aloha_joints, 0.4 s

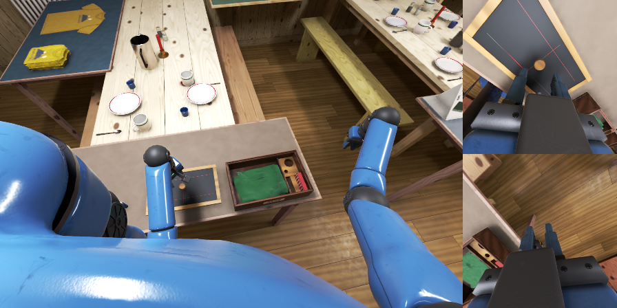R joints 11 40 60 3 -90 -16, 688 -327 162, 17 1 -98, 8 -100 0, 22. L joints 26 -12 123 1 -106 42, 341 337 114, 9 2 -100, 92 -38 7, 46. Torso joints 723. Base. Camera 95 20 867, 49 15 -86, 29 -96 0
[0.453, -0.217, 2.149, 0.022, -1.844, 0.738, 0.49, 0.199, 0.696, 1.039, 0.048, -1.567, -0.278, 0.23, 0.723, 0.000, 0.000, 0.000]

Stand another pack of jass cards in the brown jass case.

[0.791, -0.162, 2.084, 0.033, -1.855, 0.541, 0.49, 0.198, 0.697, 1.039, 0.047, -1.567, -0.278, 0.23, 0.723, 0.000, 0.000, 0.000]
